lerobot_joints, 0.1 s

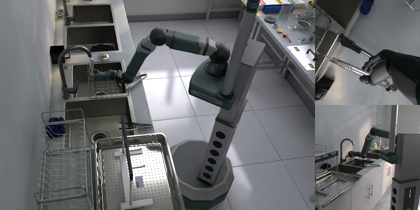R joints -22 74 84 -70 -78, 756 249 164, 96 -24 -10, 26 95 19, 17, tips 15 29 125, 25 59 126, 6 63 125. Torso joints 772. Base. Camera -249 1372 1376, 30 -64 -71, -87 -49 7
{"j1.pos": -22.0, "j2.pos": 73.8, "j3.pos": 84.0, "j4.pos": -69.8, "j5.pos": -77.6, "grip.pos": 18, "thumb_x.pos": 14.9, "thumb_y.pos": 28.9, "thumb_z.pos": 125.0, "index_x.pos": 24.6, "index_y.pos": 59.1, "index_z.pos": 125.7, "middle_x.pos": 6.4, "middle_y.pos": 63.1, "middle_z.pos": 124.7, "t1.pos": 771.9, "forward.pos": 0.0, "left.pos": 0.0, "turn_left.pos": 0.0}

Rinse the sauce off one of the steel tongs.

{"j1.pos": -21.9, "j2.pos": 73.8, "j3.pos": 84.0, "j4.pos": -69.8, "j5.pos": -77.6, "grip.pos": 2, "thumb_x.pos": 15.7, "thumb_y.pos": 32.0, "thumb_z.pos": 124.5, "index_x.pos": 23.6, "index_y.pos": 55.9, "index_z.pos": 125.1, "middle_x.pos": 6.4, "middle_y.pos": 62.2, "middle_z.pos": 125.4, "t1.pos": 771.9, "forward.pos": 0.0, "left.pos": 0.0, "turn_left.pos": 0.0}
